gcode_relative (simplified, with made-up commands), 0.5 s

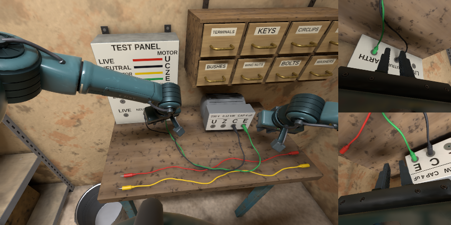R 456 -390 97, 47 -17 -86, 35 94 0, 21. L 539 -9 96, 48 16 -86, -30 95 0, 21. Base. Head -6 41. Camera 113 -8 513, 75 -7 -66, -10 -100 0

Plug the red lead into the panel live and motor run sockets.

T1 G91 G1 X-36.6 Y-69.9 Z-1.6 A0.0 B-0.2 C-35.1 S24.0
T2 G91 G1 X-99.1 Y61.5 Z-0.9 A-0.4 B-0.4 C36.1 S25.2
